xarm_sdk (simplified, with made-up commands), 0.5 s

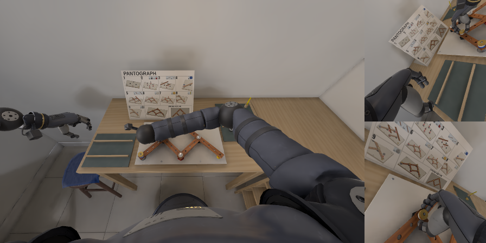R 470 47 69, 0 -1 -100, 89 -46 1, 30, tips 15 24 124, 24 69 125, 6 69 125, -10 40 66, -21 39 59. L 502 413 151, 0 -1 -100, -74 68 0, 41, tips 15 -19 124, 24 -75 125, 6 -75 125, -10 -40 65, -21 -39 59. Base. Head -9 53. Camera 124 -10 640, 60 -9 -80, -15 -99 0
right.set_servo_cartesian([470.1, 47.4, 68.8, 179.7, 0.2, 62.5])
right.set_gripper_position(265)
right.move_thumb(14.5, 24.3, 123.8)
right.move_index(24.2, 69.3, 125.3)
right.move_middle(5.9, 69.1, 125.1)
right.move_ring(-9.9, 39.9, 66.1)
right.move_little(-21.2, 39.0, 59.4)
left.set_servo_cartesian([501.9, 413.3, 151.2, -179.8, -0.2, -132.5])
left.set_gripper_position(364)
left.move_thumb(14.9, -18.9, 123.9)
left.move_index(23.8, -75.1, 125.3)
left.move_middle(6.4, -74.9, 125.2)
left.move_ring(-9.5, -40.3, 65.5)
left.move_little(-21.0, -38.8, 59.4)
base.move(0.0, 0.0, 0.0)
head.move(-8.5, 52.7)

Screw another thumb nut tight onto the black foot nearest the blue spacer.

right.set_servo_cartesian([469.1, 45.6, 69.4, 179.8, 0.1, 96.4])
right.set_gripper_position(113)
right.move_thumb(15.9, 38.6, 121.1)
right.move_index(23.0, 61.2, 123.5)
right.move_middle(5.9, 61.7, 123.3)
right.move_ring(-9.9, 39.9, 63.8)
right.move_little(-21.2, 39.0, 57.4)
left.set_servo_cartesian([501.9, 412.8, 151.4, -179.8, -0.2, -132.5])
left.set_gripper_position(367)
left.move_thumb(15.0, -18.7, 123.9)
left.move_index(23.8, -75.4, 125.2)
left.move_middle(6.4, -75.0, 125.1)
left.move_ring(-9.6, -40.3, 65.2)
left.move_little(-21.4, -39.5, 58.7)
